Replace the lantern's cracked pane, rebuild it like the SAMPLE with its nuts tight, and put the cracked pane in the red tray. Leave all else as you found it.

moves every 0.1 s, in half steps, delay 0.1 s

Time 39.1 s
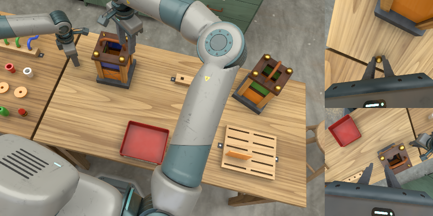C566 R480696396500600500450500586040e539614337 L416764422500600500536500407024e352667373

R472526494500604500500
R482524496500568500500
hold
R498506496
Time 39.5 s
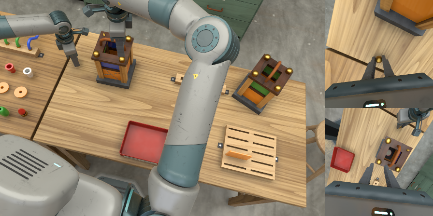C566 R475699395500600500501500600040e534611337 L416764422500600500536500407024e352667373

hold
hold
hold
hold
hold
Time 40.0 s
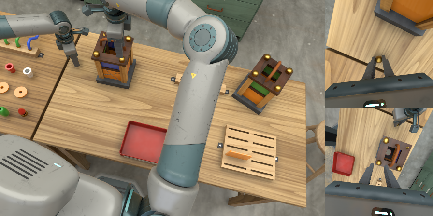C566 R475700395500600500504500600040e534611337 L416764422500600500536500407024e352667373

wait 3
R504530498 L501498497500502500516
R504562498
R505586497
R504588498 L501494497
R503564496 L501472497
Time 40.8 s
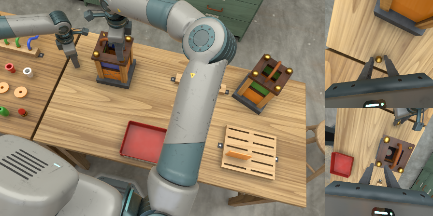C566 R475707395500600500504500600040e535615339 L416764422500600500536500407040e352667373

R501534497500494500460 L501446497
R503512496500454500500 L501432497
R501502497501410502500 L503434496
R503502496501372502500 L503452496
